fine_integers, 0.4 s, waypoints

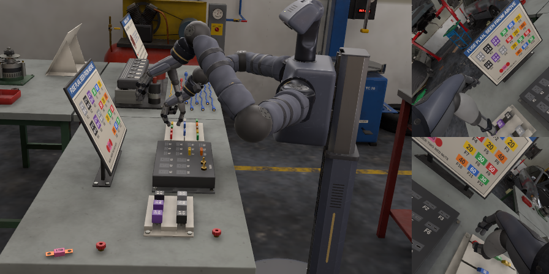R 536 -133 901, 0 0 -100, 97 22 0, 22, tips 14 28 124, 23 65 126, 6 65 125, -10 40 66, -21 39 59. L 462 355 1146, 0 0 -100, -100 0 0, 96, tips 15 12 123, 21 -106 124, 4 -106 125, -13 -107 122, -28 -104 102. Base. Camera 102 1726 1554, 15 -93 -35, -98 -18 5
53551,-13347,90055,-19563,-24567,-74,2206,1447,2816,12428,2318,6525,12556,648,6519,12491,-995,3982,6619,-2138,3875,5945,46194,35467,114622,22220,-22186,7,9600,1511,1204,12307,2108,-10568,12423,401,-10621,12530,-1250,-10690,12154,-2810,-10437,10222,0,0,0

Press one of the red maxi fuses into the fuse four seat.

55142,-16110,88942,-19571,-24569,-71,2173,1450,2777,12442,2317,6532,12555,651,6537,12498,-997,3987,6585,-2098,3880,5894,46181,35506,114618,22229,-22183,2,9600,1511,1204,12307,2108,-10568,12423,401,-10621,12530,-1250,-10690,12154,-2810,-10437,10222,0,0,0
